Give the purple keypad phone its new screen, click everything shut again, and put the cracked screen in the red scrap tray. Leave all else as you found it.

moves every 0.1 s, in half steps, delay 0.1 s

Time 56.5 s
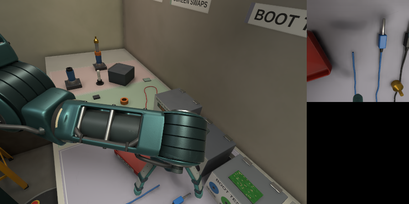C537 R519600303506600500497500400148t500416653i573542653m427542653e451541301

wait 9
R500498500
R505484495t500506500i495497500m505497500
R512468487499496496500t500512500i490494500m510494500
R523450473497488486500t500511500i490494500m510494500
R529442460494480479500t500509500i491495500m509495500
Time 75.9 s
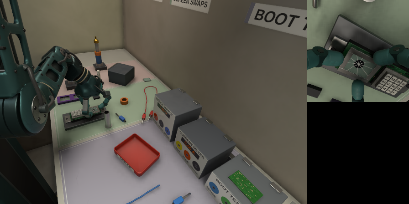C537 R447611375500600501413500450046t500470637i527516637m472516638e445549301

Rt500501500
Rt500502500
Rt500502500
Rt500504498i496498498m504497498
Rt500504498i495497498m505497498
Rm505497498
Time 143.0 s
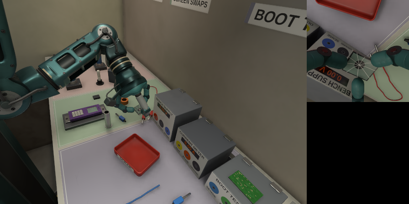C537 R498589350531595504453512587037t500475635i524514636m476514636e427552318

R511546412497560505500
R503550416497546505500
R499550425496528503500
R497544445498514502500
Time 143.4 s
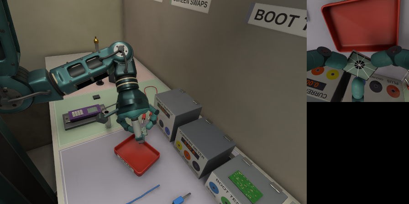C537 R500598332526596490491512599037t500475635i524514636m476514636e426553323

R498532468
R500516488
hold
R502500500
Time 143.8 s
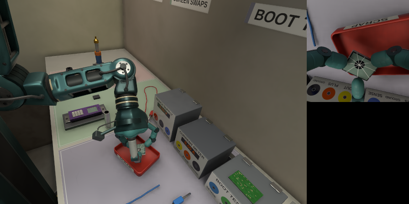C537 R499605324524596488497513599037t500475635i524514636m476514636e423552324

hold
hold
R500500500498500498500
R504510501495498497500
R506524501493498495500
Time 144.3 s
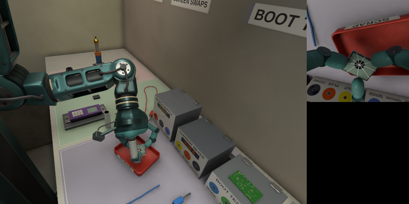C537 R500605324525596487497514599037t500475635i524514636m476514636e423552324

R508530500493498493500
R508530500495498493500
R504528501497500495500
R502522500
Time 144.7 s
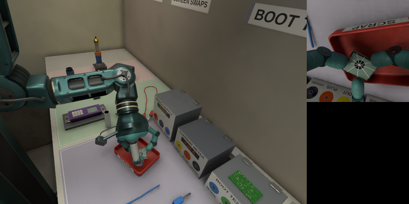C537 R501611324529594483497519598037t500475635i524514636m476514636e424552324

R500512500
hold
hold
hold
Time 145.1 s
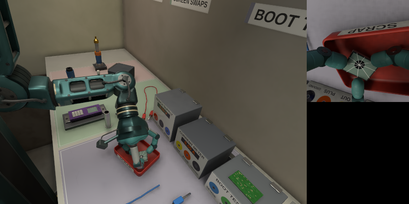C537 R501614324530594483497519598037t500475635i524514636m476514636e425552324

Rt500499500i496498498m504498498
Rt500497501i499499499m501499499
Rt500494501i502501500m498501500
Rt500494501i503502500m497502500
Rt500496501
hold
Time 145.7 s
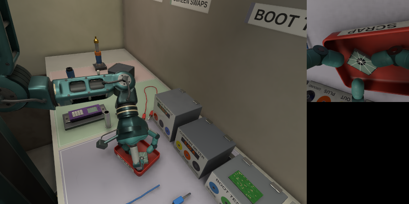C537 R501614324530594483497519598043t500470636i526515636m474515636e425552324

hold
hold
R500494500
R500484500
R500472500
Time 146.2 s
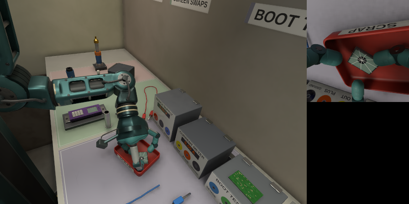C537 R501613324530594483497519598046t500468636i527516636m473516636e424552324

R500462500
R500462500
R500470500
R500482500
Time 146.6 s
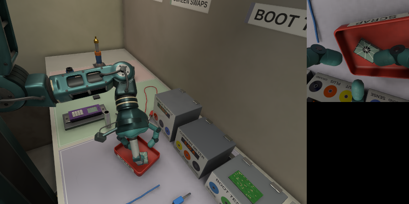C537 R501606324530594483497519598046t500468636i527516636m473516636e424552323

R500494500
hold
hold
R503488495t500496506i506503508m494503508
R504474489502502500500t500489514i510506515m490506515
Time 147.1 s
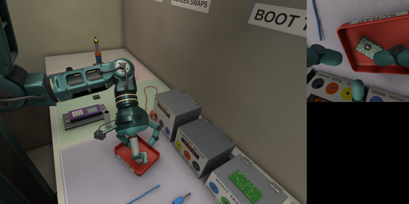C537 R501604324530594483497519598046t500468636i527516636m473516636e424552323

R505458483505504497500t500488514m492505513
R504446479509508494500i506504508m494504508
R504438477511510494500
R505438476511510494500
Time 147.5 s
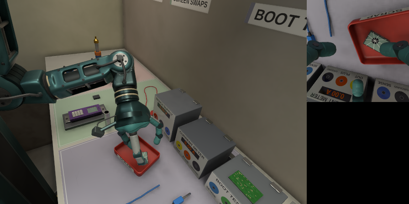C537 R502594320532594486502514599072t500456652i539522652m461522652e422552325

R506438478511510494500t500499500
R506442478509508494500t500499500
R506458480505506497500
R505476485
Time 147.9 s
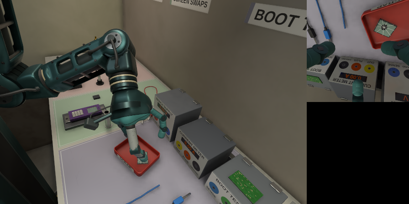C537 R503583316535593491508507599074t500455652i540523653m460523652e423552328

hold
R500498498500500498500
R500500500
hold
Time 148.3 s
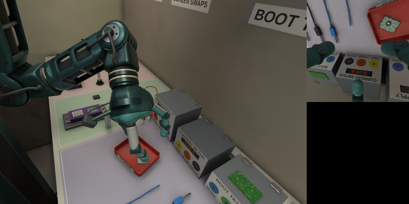C537 R504580314535593491509506599075t500455652i540523653m460523652e425553329

hold
hold
hold
hold
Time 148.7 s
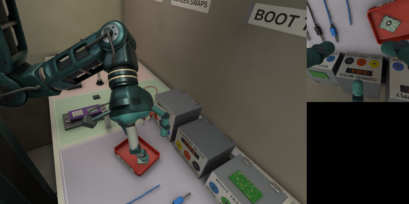C537 R504580314536593491509506599075t500455652i540523653m460523652e425553329

hold
hold
hold
hold
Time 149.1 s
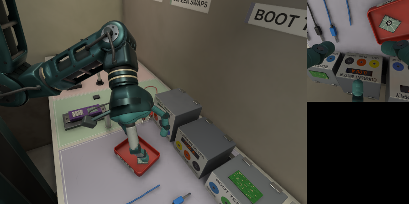C537 R504580314536593491509506599075t500455652i540523653m460523652e425553329

done
